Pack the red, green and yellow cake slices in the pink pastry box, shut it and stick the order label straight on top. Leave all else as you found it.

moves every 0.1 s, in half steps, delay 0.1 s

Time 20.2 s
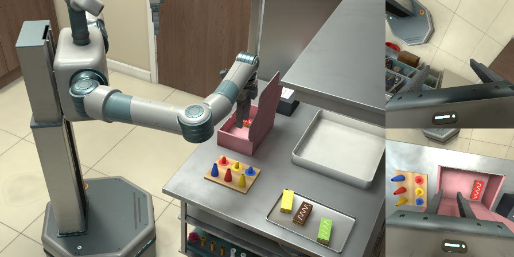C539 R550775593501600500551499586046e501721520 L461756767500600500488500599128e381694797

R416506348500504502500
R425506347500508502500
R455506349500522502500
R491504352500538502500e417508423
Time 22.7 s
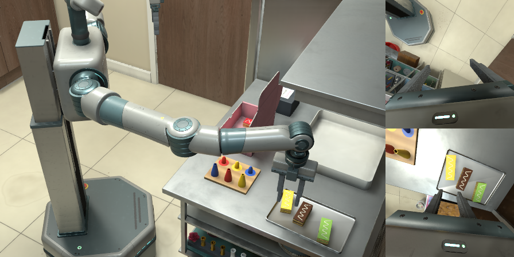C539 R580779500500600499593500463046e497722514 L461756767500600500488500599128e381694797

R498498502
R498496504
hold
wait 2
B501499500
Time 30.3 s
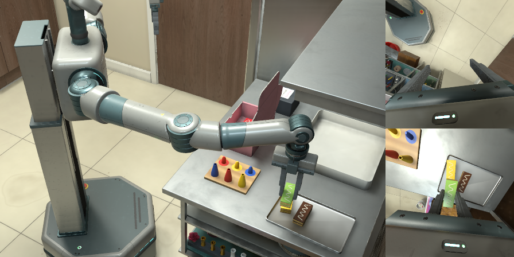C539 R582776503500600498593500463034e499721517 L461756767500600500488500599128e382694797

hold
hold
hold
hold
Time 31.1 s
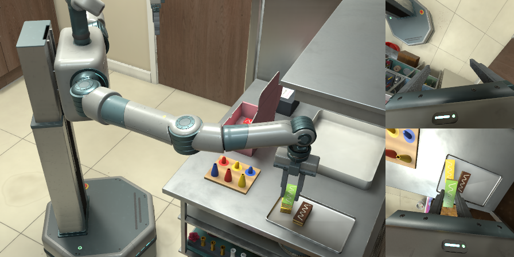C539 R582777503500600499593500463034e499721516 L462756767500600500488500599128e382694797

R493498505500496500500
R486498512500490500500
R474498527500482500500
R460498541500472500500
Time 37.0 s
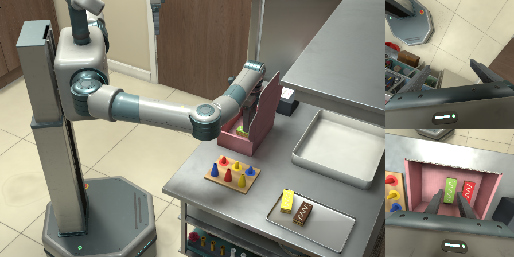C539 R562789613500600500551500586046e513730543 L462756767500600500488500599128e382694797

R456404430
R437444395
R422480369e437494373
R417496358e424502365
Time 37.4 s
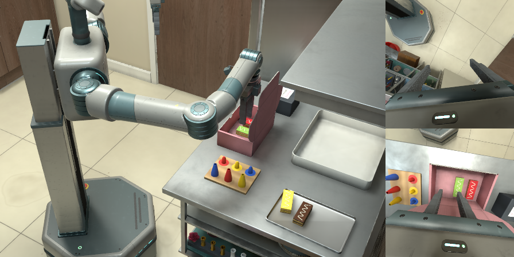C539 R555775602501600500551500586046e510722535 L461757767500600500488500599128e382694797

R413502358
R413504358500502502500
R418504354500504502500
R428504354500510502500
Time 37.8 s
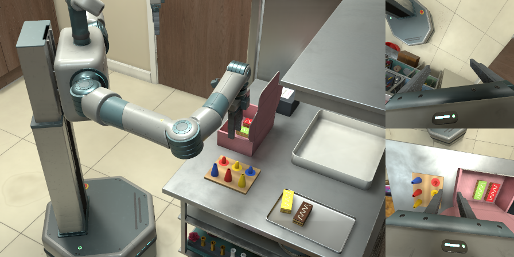C539 R541775577501600500551500586046e493723508 L461756767500600500488500599128e382694797

R460504358500524502500
R497504367500542502500
R541504380500562502500e462502467
R574504394500574502500e489498491
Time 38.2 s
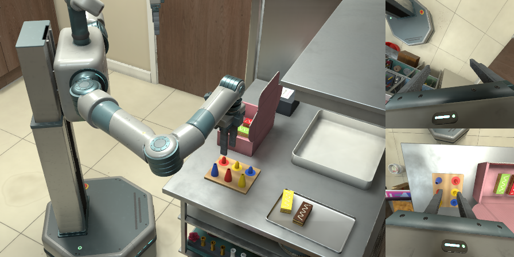C539 R538776556500600500566500575046e480725496 L461756767500600500488500599128e382694797

R595502403498582500500e511494509
R603500406498586500500
R607500407498588500500
R607500407498588498500
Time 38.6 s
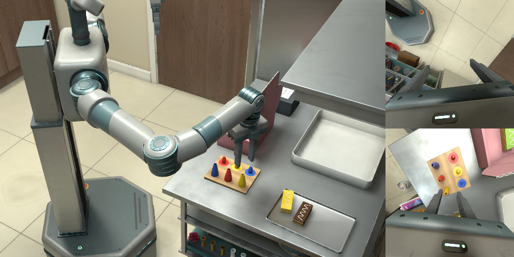C539 R551777543499600500590501543046e481725496 L462756767500600500488500599128e382694797

R606500409498588498500
R604500410498586498500
R600502414498578498500
R595506419496566498500
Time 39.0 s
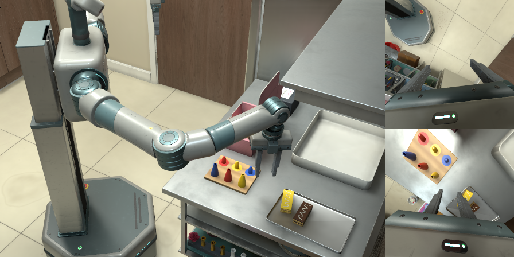C539 R570777526499600501600501492046e489724505 L462756767500600500488500599128e382694797

R590516425496546498500
R581528432
R557538451
R532538472
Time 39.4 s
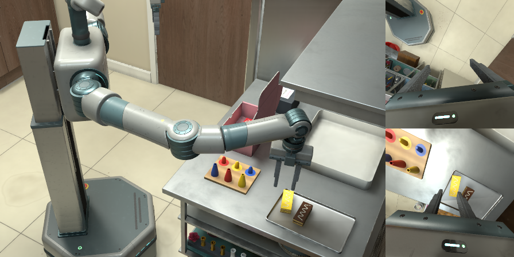C539 R582780516499600501596501473046e497724513 L462756767500600500488500599128e382694797

R512528487
R504514497498500498500
hold
hold
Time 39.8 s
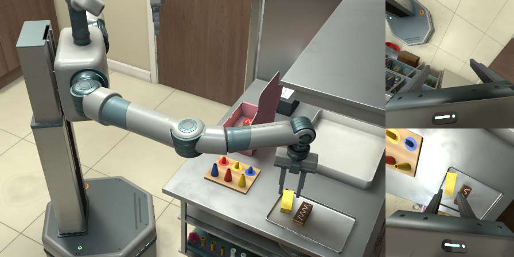C539 R585784514500600500596500472046e500725517 L461756767500600500488500599128e382694797

R498500502
hold
hold
R499504506
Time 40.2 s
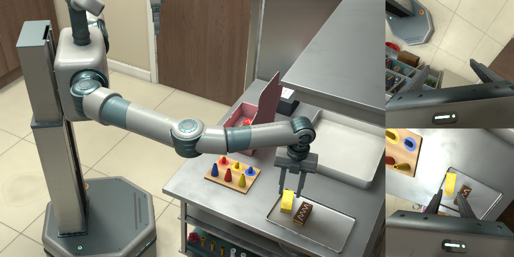C539 R585785514500600500596500472046e500726517 L461756767500600500488500599128e382694797

R500512512
R501532520
R503550525
R502560518
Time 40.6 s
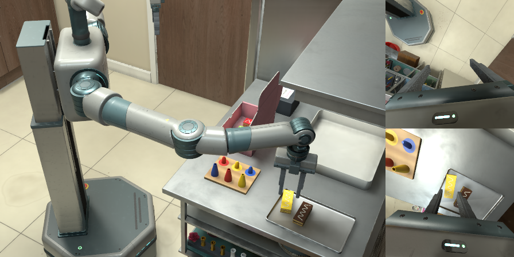C539 R585787516500600500596500472046e500727518 L461756767500600500488500599128e382694797

R500560512500502500497
R499550504
R498538502500500498497
R498522500
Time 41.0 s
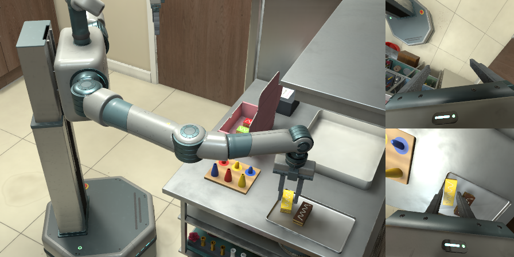C539 R586797518499600500596500471040e501731518 L462756767500600500488500599128e382694797

R496510499500500498497
hold
R498500500502500500497
hold
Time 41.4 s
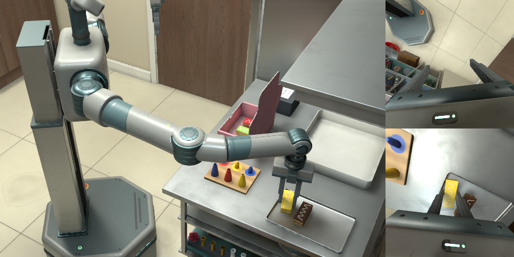C539 R586799518500600500596500472035e500733517 L461756767500600500488500599128e382694797

hold
R498498500500500500500
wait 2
R496486499
R496472499
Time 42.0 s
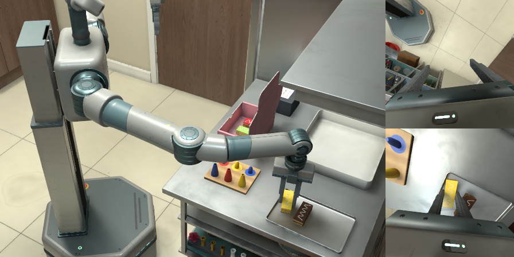C539 R586799518500600500596500472034e500733517 L462756767500600500488500599128e382694797

R498442500
R496414503500498500500
R482392514500488500500
R462388527500476500500
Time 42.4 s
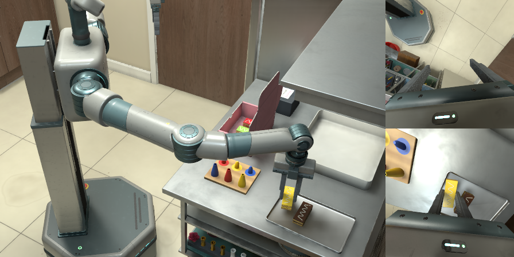C539 R586792518500600500596500472034e500730517 L462756767500600500488500599128e382694797

R436414546500458500500
R411448563500442500500
R391476579500430500500e435496425
R380490588500422500500
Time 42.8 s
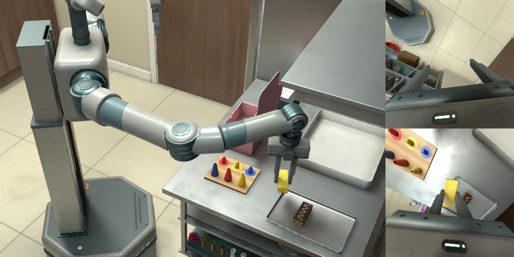C539 R576778526501600500600499495034e492724507 L461756767500600500488500599128e382694797

R375494593502418502500
R371498595502416502500
R371498597501414504500
R371498597502414502500
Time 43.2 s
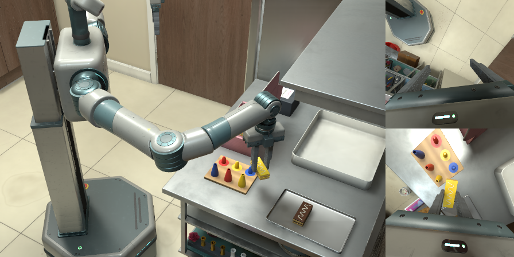C539 R560776538501600499595499532034e485724500 L461756767500600500488500599128e382694797

R377498595502416502500
R387498597502422502500
R420502609501434504500
R460504624501448504500e554494549
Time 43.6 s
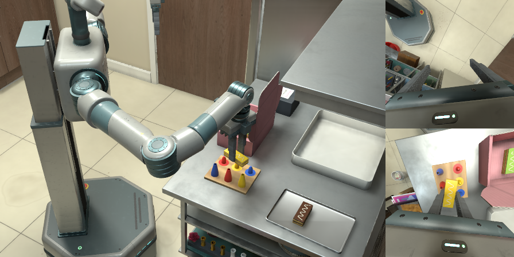C539 R541776553501600500571499571034e480725495 L461756767500600500488500599128e382694797

R507508636502466502500
R541510640500480502500
R563510641
R571510636
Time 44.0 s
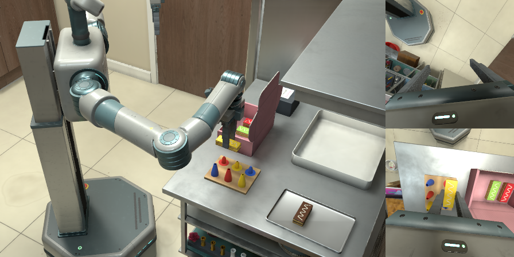C539 R540778576500600500552500585034e494724510 L462756767500600500488500599128e382694797

R569508626
R563508611
R548506585502500498500
R533504557
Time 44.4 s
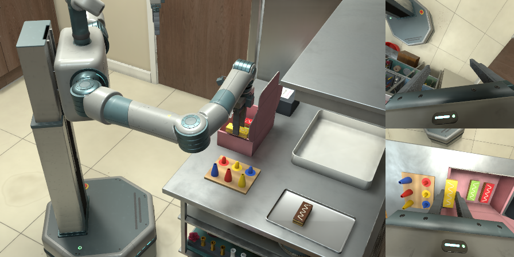C539 R550779594499600499551501586034e504724524 L462756767500600500488500599128e382694797

R518502531
hold
hold
hold
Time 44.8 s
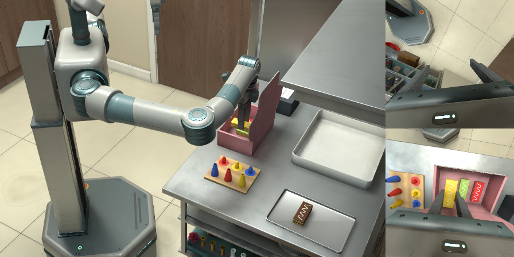C539 R554780601500600500551500586034e508725531 L461756767500600500488500599128e382694797

hold
R498510498
R498524498
R498552498
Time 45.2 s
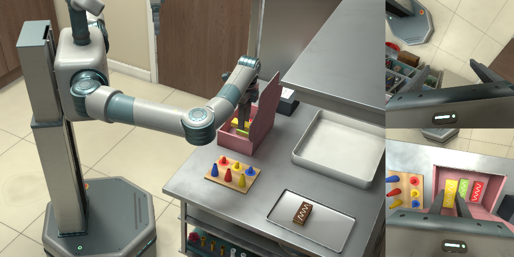C539 R554781601500600500551500586034e508725531 L461756767500600500488500599128e382694797

R500574498
R500582498e500536498
R500576498
R500560498500500498500
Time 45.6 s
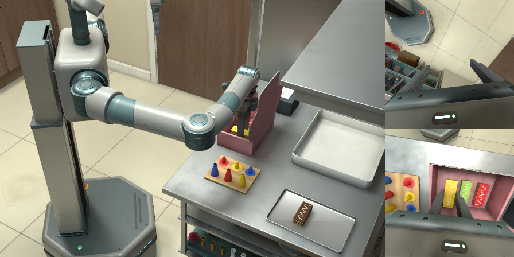C539 R555792601500600500551500586034e508730530 L462756767500600500488500599128e382694797

R498544500
R498526498
R498512498500500500512
hold
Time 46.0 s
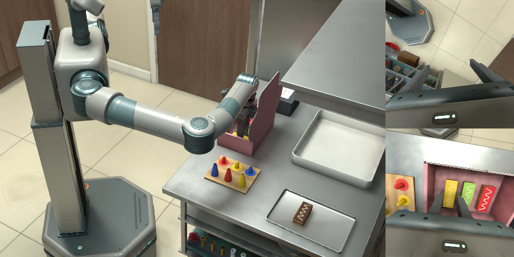C539 R555799601500600500551500586045e508734530 L461756767500600500488500599128e382694797

hold
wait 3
R498486500
R498472500
R498442500
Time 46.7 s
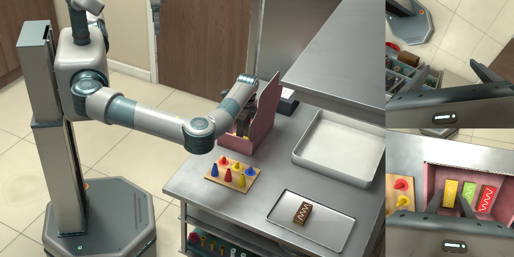C539 R555798601500600500551500586046e508733530 L461756767500600500488500599128e382694797

R496414499
R483388506
R468374516
R446386527
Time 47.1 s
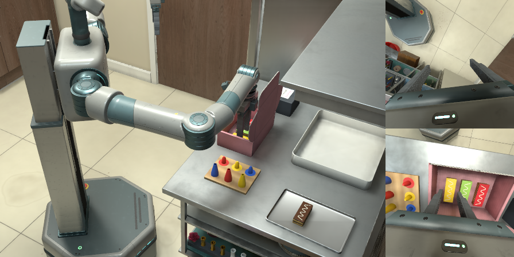C539 R554788602500600500551500586046e508728530 L462756767500600500488500599128e382694797

R435406534
R439434533
R453456524
R472476513
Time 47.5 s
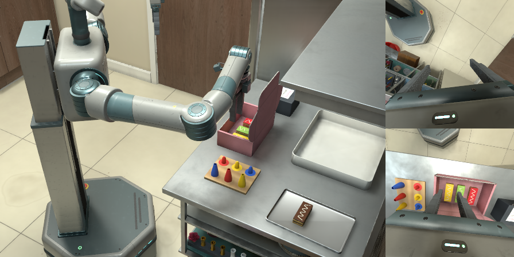C539 R546772607501600500551500586046e508720532 L461756767500600500488500599128e382694797

R485488504
hold
hold
hold
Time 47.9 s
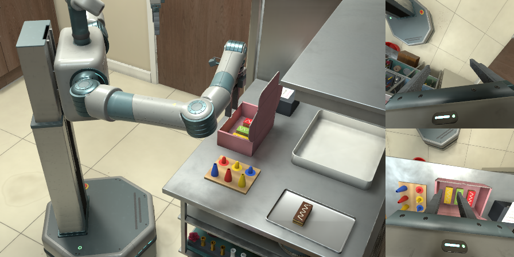C539 R542769609500600500551500586046e508718533 L461756767500600500488500599128e382694797

B500501498
B501502491
B501504481
B502506470
B503508460
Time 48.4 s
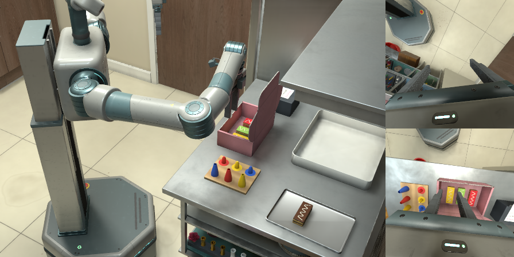C539 R542769605500600500553500585046e506718530 L465756766500600500490500600128e386694798

B504510451
B504511444
B504512436
B505514430
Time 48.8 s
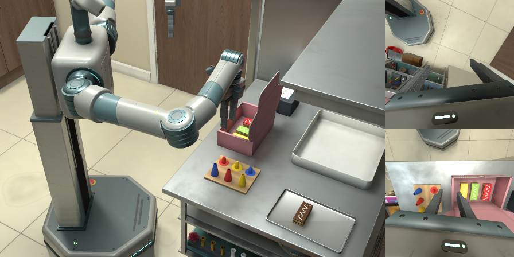C539 R537769588500600500565500576046e491718519 L484756758500600500504500600128e410694801

B505515425
B506516422
B506516419
B507516418
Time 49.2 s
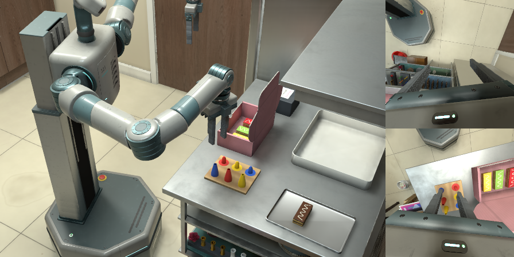C539 R525769563500600500580500560046e464718506 L509756740500600500526500597128e447694798

B506516419
B506516421
B506515423
B506514428
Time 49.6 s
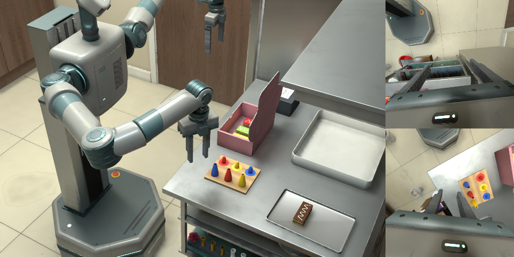C539 R506769539500600500592500539046e433719498 L533756715500600500548500588128e486694786

B505513434
B504511441
B503510448
B503509457
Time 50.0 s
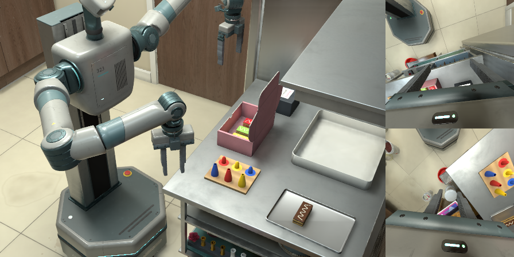C539 R486769523500600500598500520046e406719497 L548757690500600500565500576128e516694769

B502507466
B502504476
B501502487
hold
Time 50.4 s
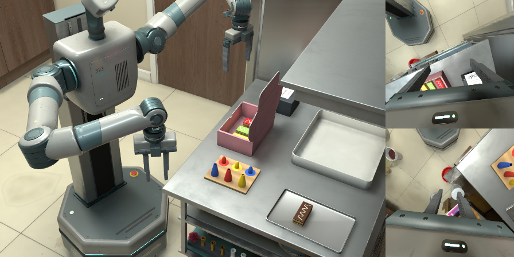C539 R473769516500600500600500509046e391718499 L553757675500600500573500568128e531694757

hold
hold
hold
hold
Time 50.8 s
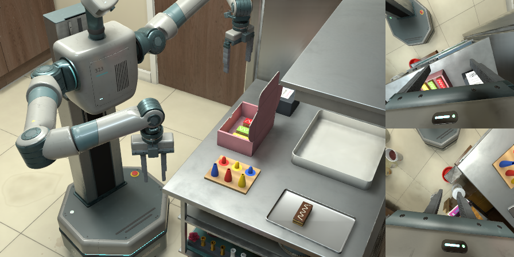C539 R473769516500600500600500509046e391718499 L553756675500600500573500568128e531694757

R505496507502502500478 L501496496500504500460
R516494518502504498500 L503492492500510500460
R536488537506510499500 L512488483502520500460
R555484555508514497500 L519482474502530500460
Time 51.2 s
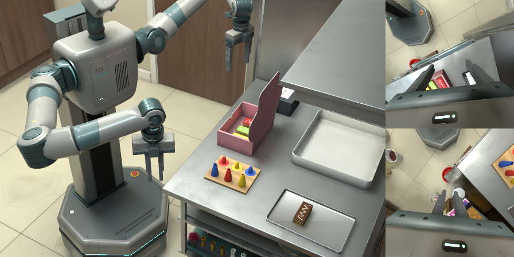C539 R474769517500600501600500508024e392718499 L554756674500600500574500567088e531694756

R579478579512520498500 L531476464504542501460
R595474595515524496500 L540470453504554501472
R607470606517528496500 L550464442506568499500
R613468613517530496500 L557460431506578499500
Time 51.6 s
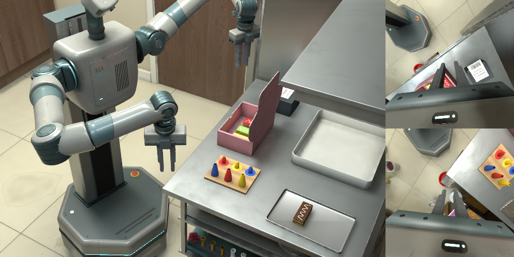C539 R485766528501600506600499499024e404717502 L558753669499600502586500551024e534688750

R616468616517530494500 L560456425506584499500
R618468616517530494500e610482558 L562454421506586501500
R618468616519530494500 L567456420506586501500
R619466614519530494500 L573462419506584501500
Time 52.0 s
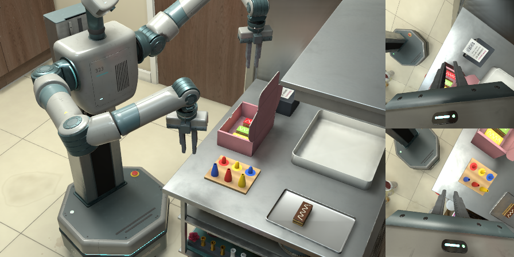C539 R503761545505599514598498482024e421715510 L568747658501600506600499510024e539677735

R619468614519530494500 L585484418504576499500
R622470604517530494500 L597504420504566499500
R632486573517530494500 L596520429502552498500
R639502536517528494500 L586524440502538498500
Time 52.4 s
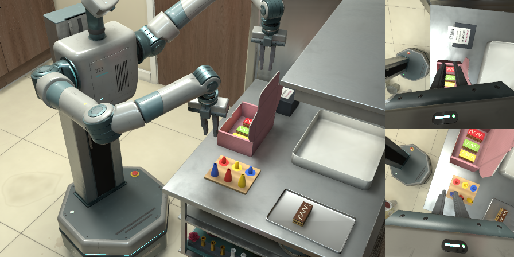C539 R523756563510597523594498466024e438712521 L581743645503600509595500467024e544673717

R629518496515526494500 L566520456500526498500
R610524474513520496500 L544514469500518498500
R581522468509516495500 L524506485
R554516473
